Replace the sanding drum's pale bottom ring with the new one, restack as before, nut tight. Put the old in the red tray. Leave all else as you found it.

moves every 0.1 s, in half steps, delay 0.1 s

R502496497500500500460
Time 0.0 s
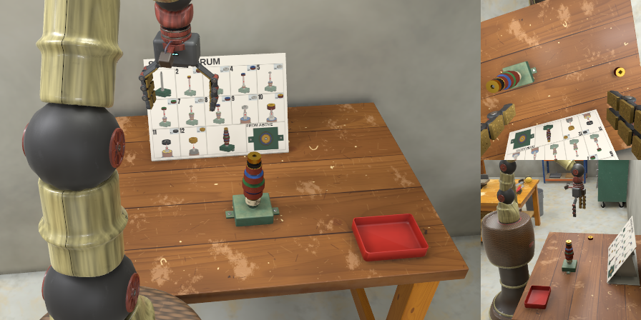C540 R466665495500600500401500514132e453548401

R508498496500504500460
R516502495500512500460
R532506491500520500500
R546508489500528500460
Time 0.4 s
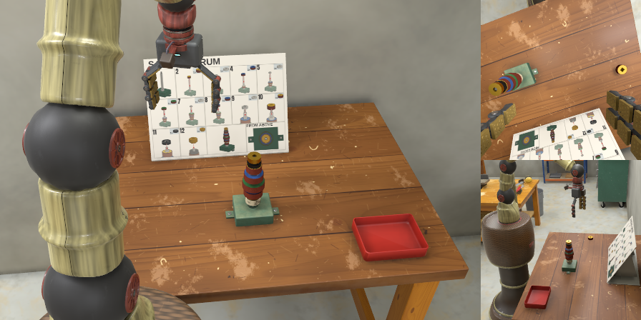C540 R468665494500600500402500520128e454548401

R554510488500534500460
R556510489500534500460
R553510490501534498461
R553510490501534498500
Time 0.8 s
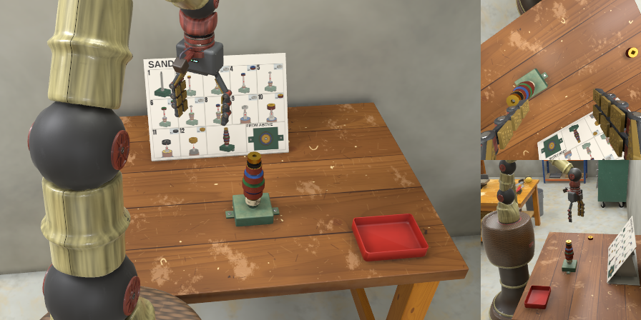C540 R480668493500600500410500543095e458549402

R551510488500534500500
R551512488500534500500
R553514490501534498500
R552514491501534498500
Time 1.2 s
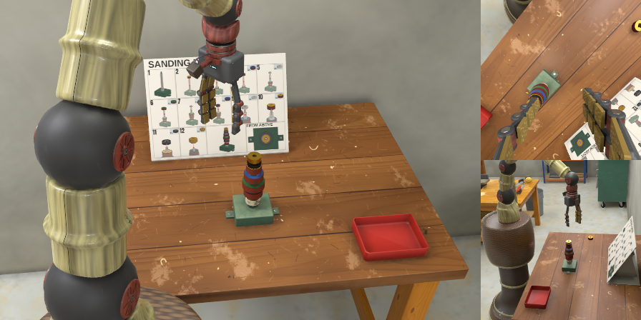C540 R491671491499600500424500565070e462550403

R550514490500534500500
R548516489498534499500
R548518489500534497500
R547522490501534498500
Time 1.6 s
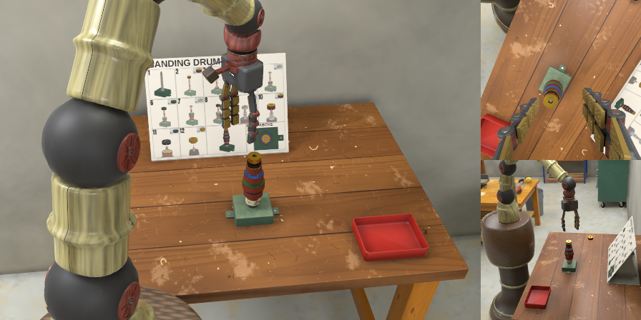C540 R502675489500600500444500583070e467552404

R536522492500530500500
R522520494500522500500
R510512497501512498500
hold
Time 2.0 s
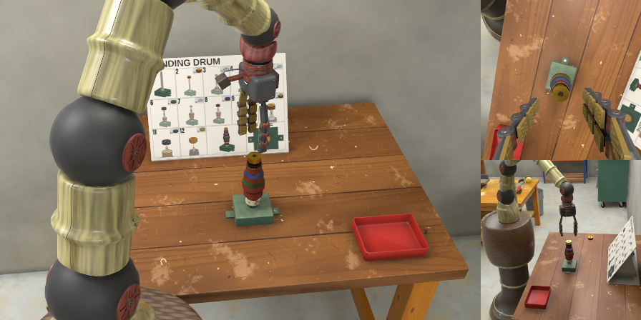C540 R509681488499600500461500592070e471554407

hold
R498496496
hold
hold
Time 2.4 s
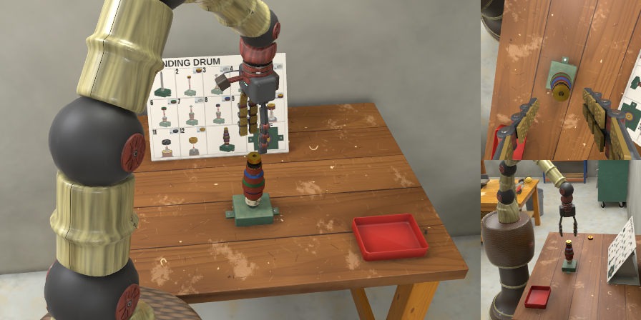C540 R509681488500600500462500592070e471554407

hold
R498494496
hold
hold
hold
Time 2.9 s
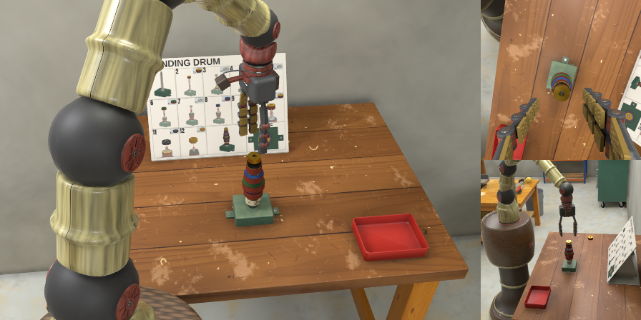C540 R509680487500600500462500592070e471554406

R498498499500502500478
R498506499
R498516499
R498530499500502500500
R500540500500504500500
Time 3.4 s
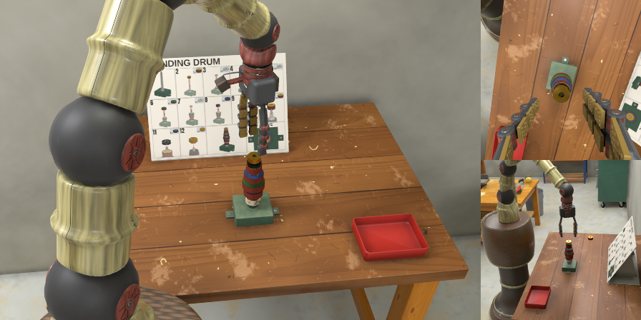C540 R509683488500600500462500593068e471555407

R498540499
R498530499
R498522496
R500516497
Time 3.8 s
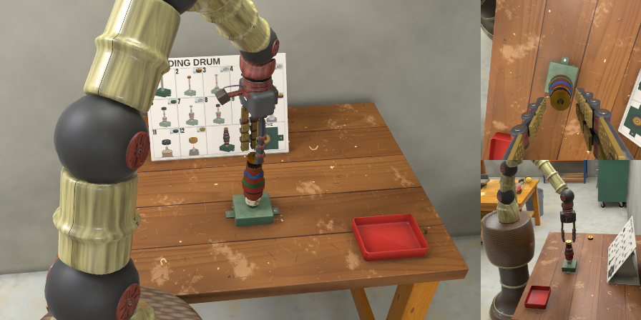C540 R509691488500600500464500593048e473558411

R500508497
hold
hold
R498496499500500500477
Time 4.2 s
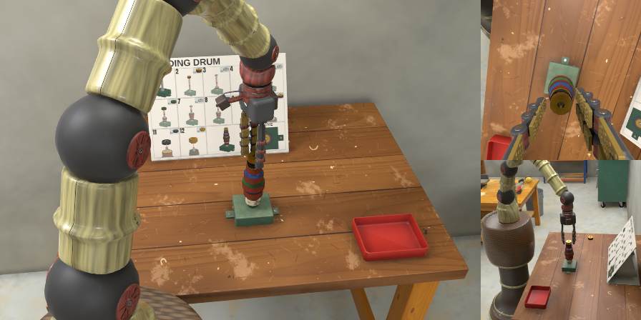C540 R509694488500600500464500593048e474559412

hold
hold
hold
hold
hold
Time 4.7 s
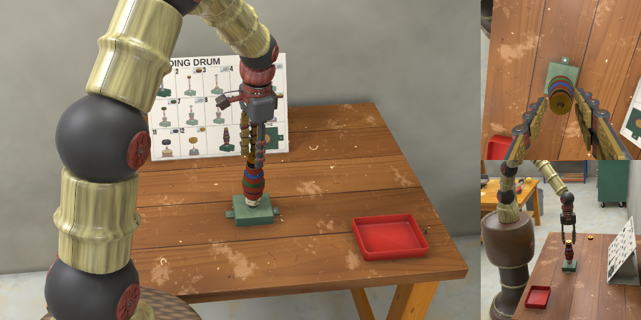C540 R509694488500600500464500593043e474559412

hold
hold
hold
hold
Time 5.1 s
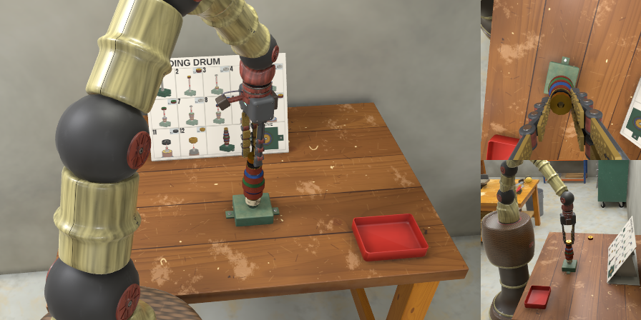C540 R509694488500600500464500593032e474559413

R498496499501500498490
hold
hold
hold
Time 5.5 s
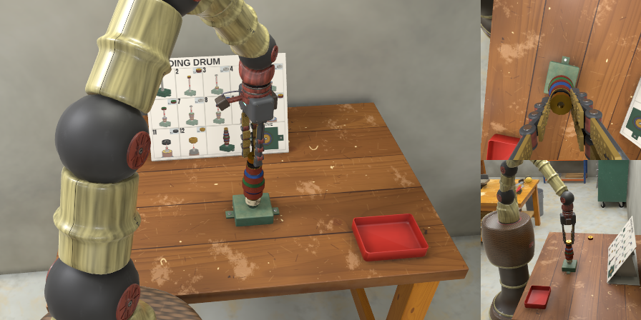C540 R509694488500600500464500593031e473559412

hold
hold
R498496499502456501500
R498496499502410501500
R495496496500394500500
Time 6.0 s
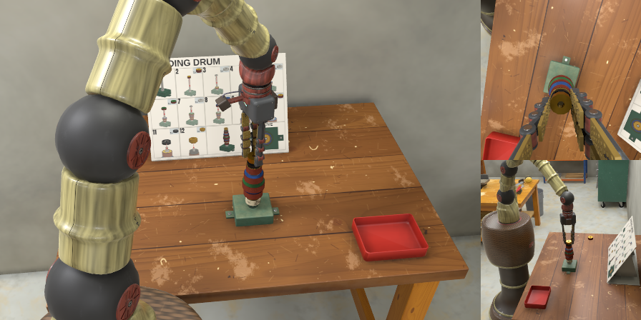C540 R509694488500600500453500588031e474559412

R495496496500392500500
R496496495500392500500
R496496495500392500500
R496496495500392500500
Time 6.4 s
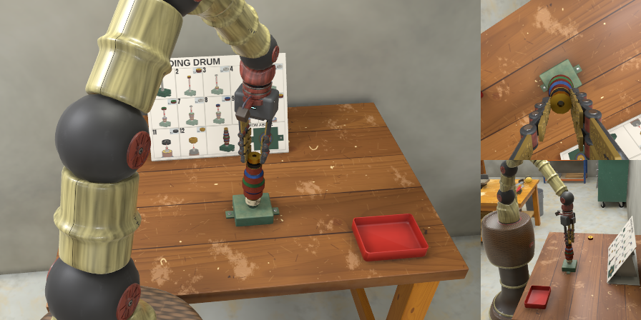C540 R509694488500600500404500527030e474559412

R499496494500392500500
R499496494500392500500
R499496494500392500500
R501496496500392500500
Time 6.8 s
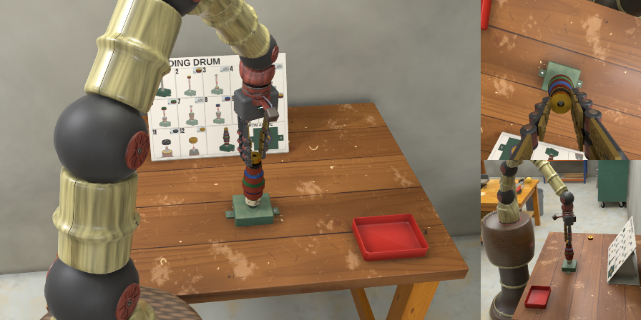C540 R509694488500600500414500449030e474559412

R501496496500392500500
R501496496500392500500
R502496497500392500500
R502496497500392500500
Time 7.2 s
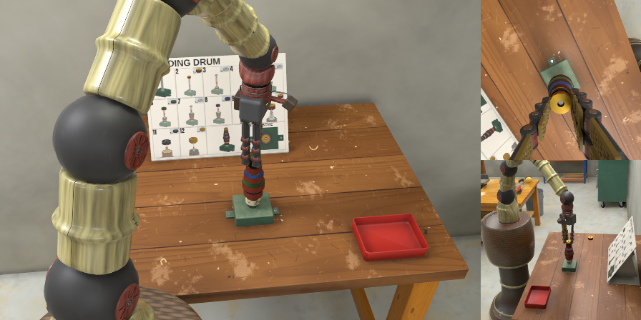C540 R508694488500600500478500402030e473559412

R501496498500392500500
R501496498500392500500
R503496500500400500510
R503496500500436500500
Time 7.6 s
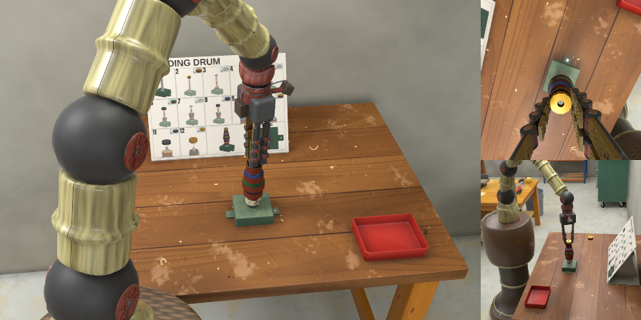C540 R509694487500600500556500417030e473559412

hold
hold
hold
hold
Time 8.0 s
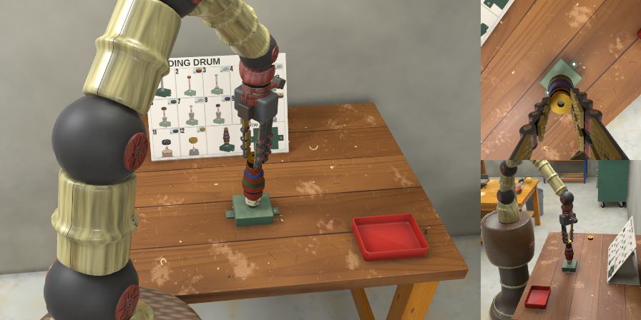C540 R509694488500600500577500436034e474559412

hold
hold
hold
hold
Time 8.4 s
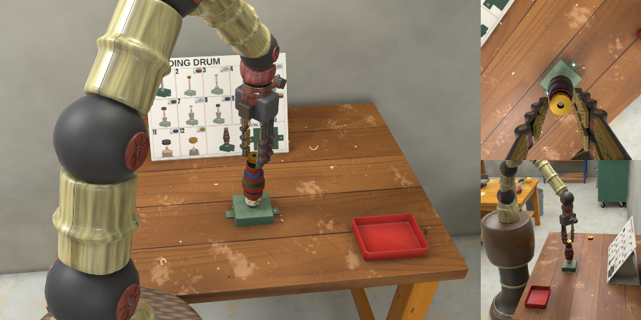C540 R509694488500600500576500436041e474559412

R498498499500546500500
R498496499500590500500
R498496499500608500500
R500496497501610498500
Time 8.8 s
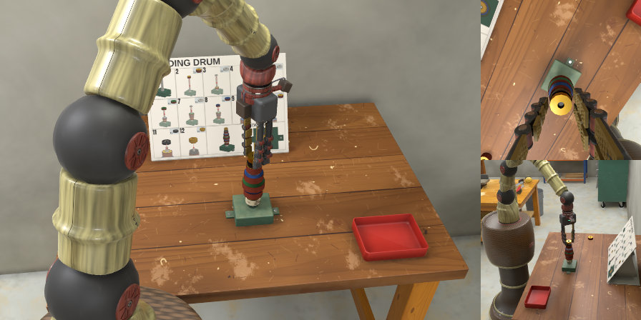C540 R509694488499600500551500414041e474559412

R498498496500610500500
R497496498500608500500
R498498499498608499500
R498498499500608500500
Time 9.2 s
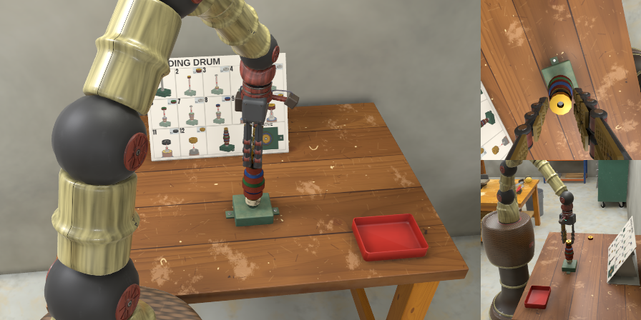C540 R509693488500600500472500404041e473559412

R500498497500610500500
R500496497500610500500
R500496497500608500500
R500496497500608500500
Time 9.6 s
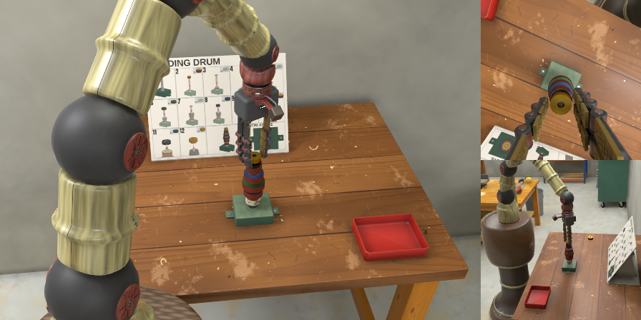C540 R509694488500600500410500455041e473559412

R498498499500610500500
R497498498500610500500
R498496496500608500500
R500496497500608500500
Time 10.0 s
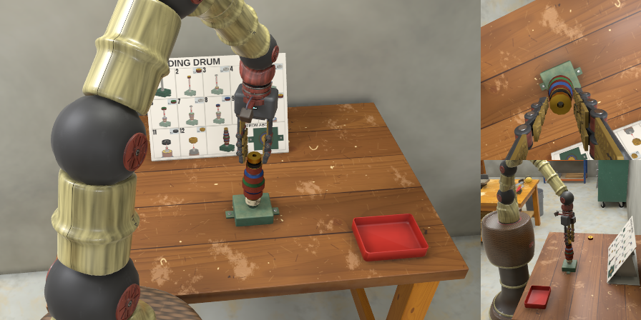C540 R509694488500600500406500535041e473559412

R500496497500610500500
R498498499500610500500
R498496499500608500500
R498496499500608500500
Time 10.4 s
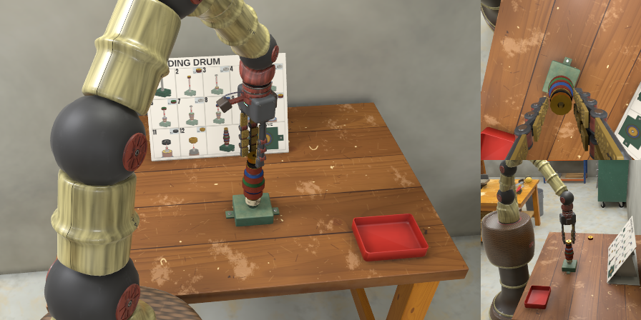C540 R509694488500600500462500593041e473560412

R500496497500610500500
R500496497500610500500
R498496499501608498500
R498496499501608498500
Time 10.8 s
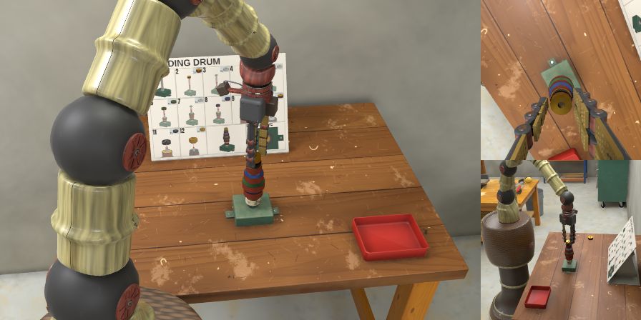C540 R509694488500600500542500591041e473560412

R497498498500610500500
R500496497500610500500
R500496497500608500500
R498496499500600500500
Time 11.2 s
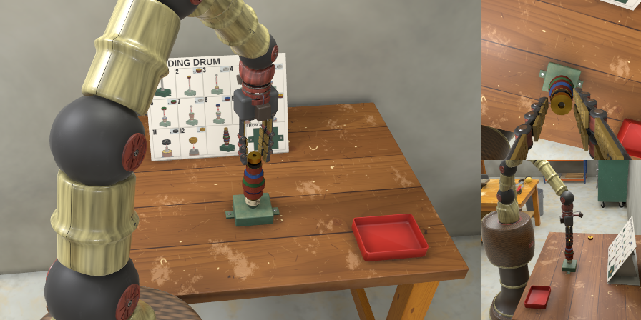C540 R509694488500600500595500531041e473560412

R498498499500564500500
hold
hold
R500496497501500498484
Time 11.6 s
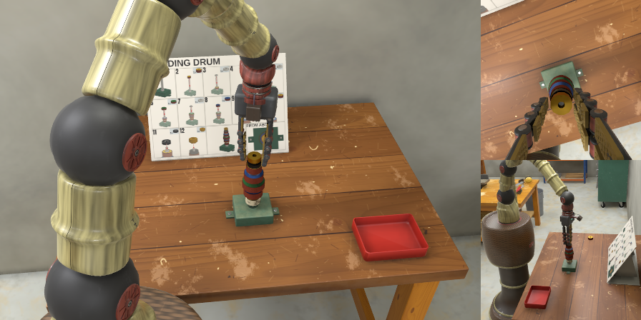C540 R509694488500600500598500482041e473560412

hold
Re505498516
hold
R498498499
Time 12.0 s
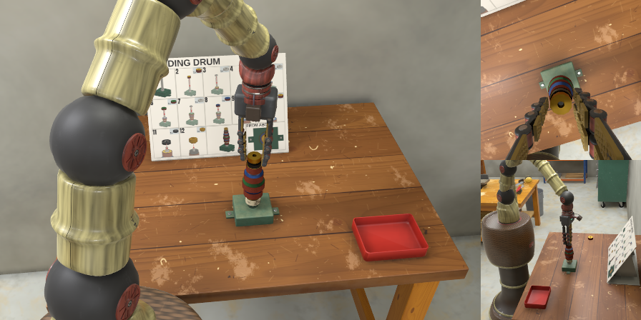C540 R509693488500600500598500482038e473559412

hold
hold
hold
R500498497500500500490
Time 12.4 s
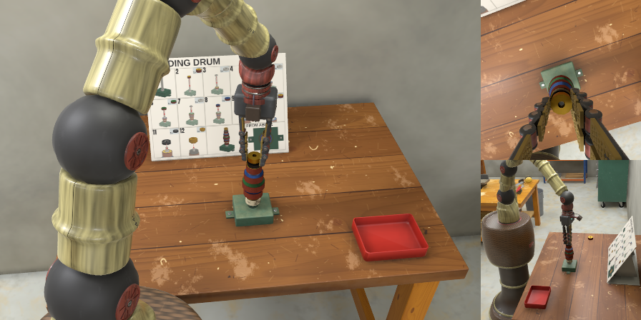C540 R509693488500600500598500482031e473559412

hold
R500498497500492500500
R500498497500454500500
R500498497500414500500
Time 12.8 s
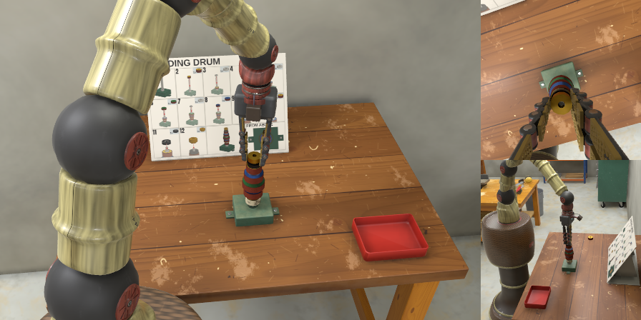C540 R509693488500600500599500489031e473559412

R498498499500394500500
R498498499500390500500
R500498500500390500500
R500498500500392500500
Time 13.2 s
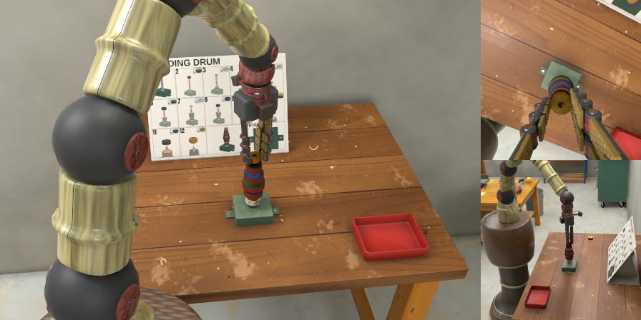C540 R509693488500600500578500562031e473559412

R498498499500392500500
R498498499500390500500
R498498499500390500500
R498498499500392500500
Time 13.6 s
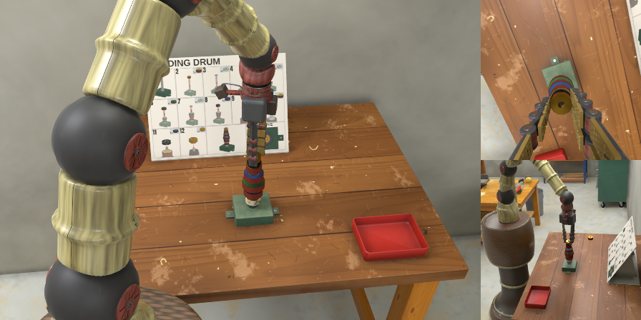C540 R509693488500600500507500600031e473559412

R497498500500392500500
R497498500500390500500
R497498500500390500500
R496498499500390500500
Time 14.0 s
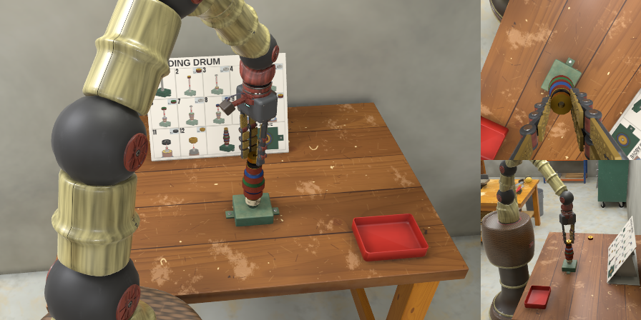C540 R509693488500600500432500573031e473559412

R496498499500390500500
R497498498500392500500
R497498498500392500500
R497498498500390500500
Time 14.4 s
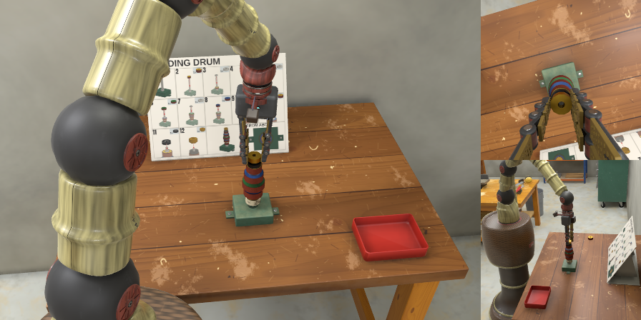C540 R509693488500600500400500500031e473559412

R497498498500390500500
R497498498500392500500
R497498498500392500500
R497498498500390500500
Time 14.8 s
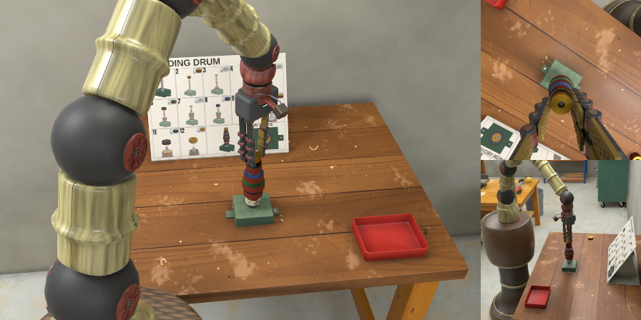C540 R509693488500600500432500427031e473559412

R497498498500390500500
R498498496500390500500
R498498496500390500500
R498498496500392500500
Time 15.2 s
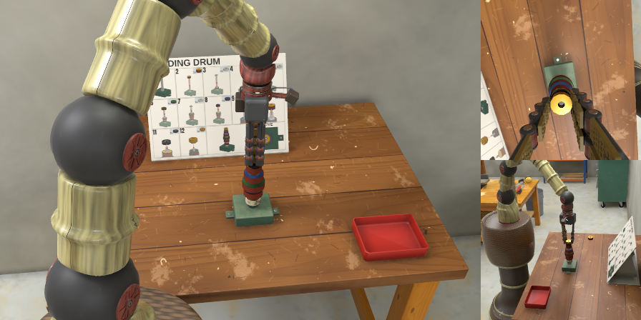C540 R509693488500600500508500400031e473560412

R498498496500392500500
R500498497500398500510
R500498497500436500500
R500498497500476500500
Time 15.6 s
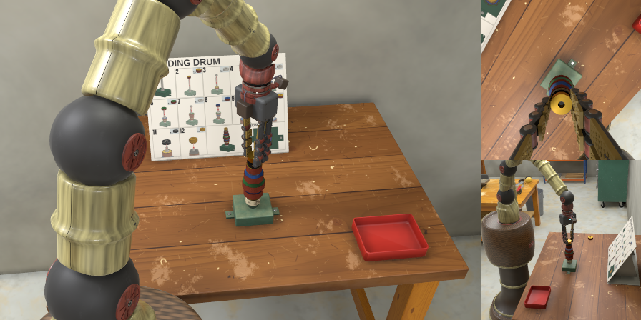C540 R509693488500600500574500433031e473560411

hold
hold
hold
hold
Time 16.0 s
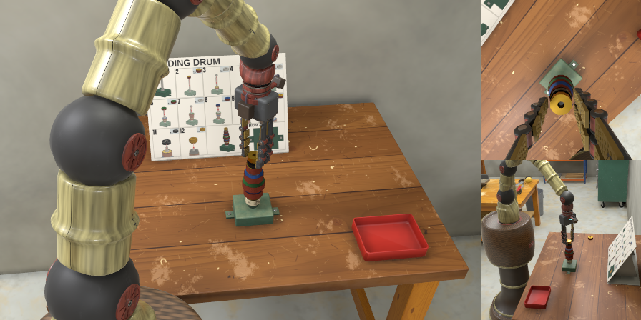C540 R509693488500600500577500436041e473560412

hold
R498496499500546500500
R498496499500592500500
R500496497500608500500
R500496497501610498500
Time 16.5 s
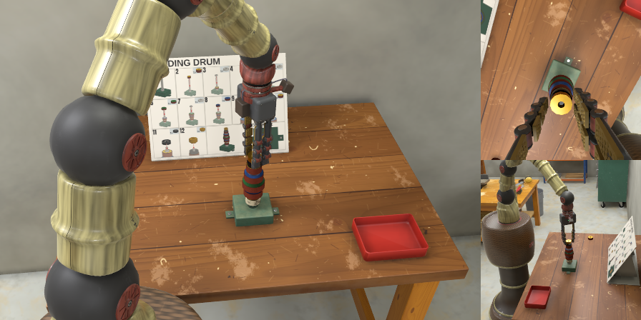C540 R509693488499600500542500409041e473560412

R498496499501610498500
R498496499500608500500
R498496499500608500500
R500498497500610500500
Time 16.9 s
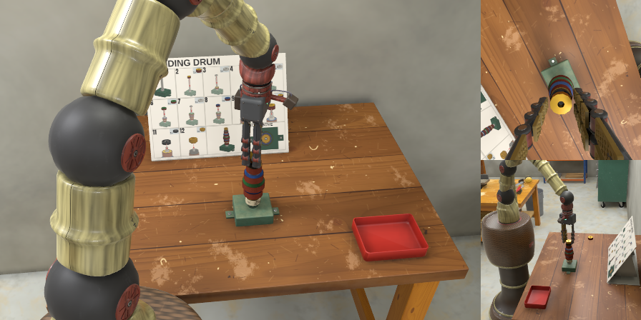C540 R509693488500600500463500407041e473560411

R500498497500610500500
R500496497500610500500
R498496499500608500500
R498496499500608500500
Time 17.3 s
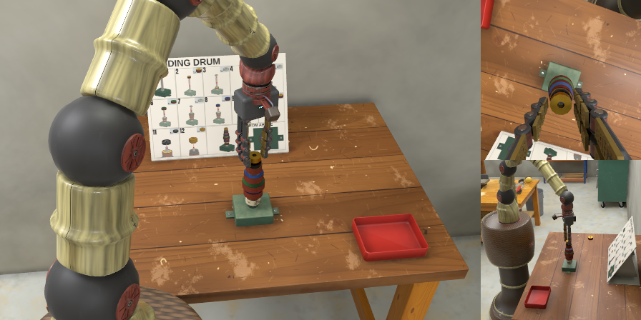C540 R509693488500600500406500465041e473560411

R500498497500608500500
R500498497500610500500
R500496497500610500500
R498496499500608500500
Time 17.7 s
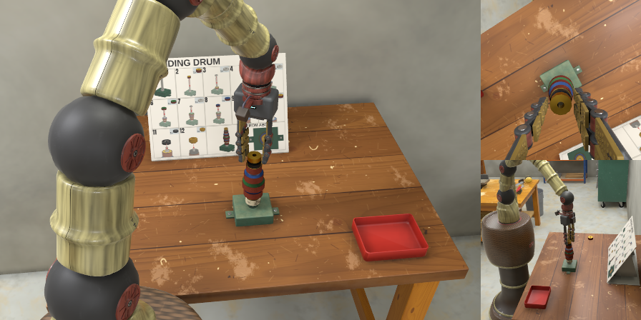C540 R509693488500600500411500545041e473560411

R497496498500608500500
R497496498500610500500
R500496497500610500500
R500498497500608500500
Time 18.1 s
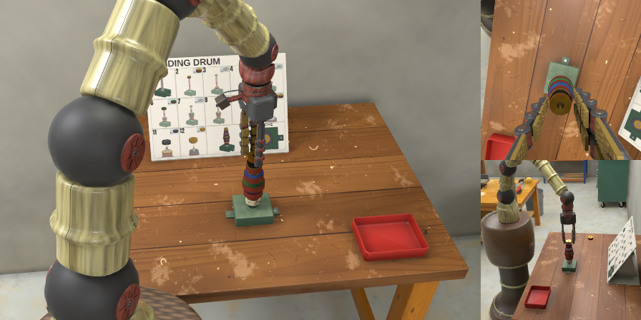C540 R509693488500600500472500596041e473560411

R500498497501608498500
R498496499501610498500
R498496499500610500500
R500496497500608500500
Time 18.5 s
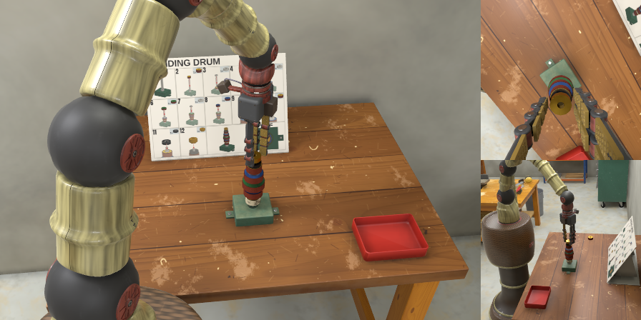C540 R509693488500600500551500586041e473560411

R500498497500608500500
R498496499501610498500
R498496499501610498500
R498496499500600500500
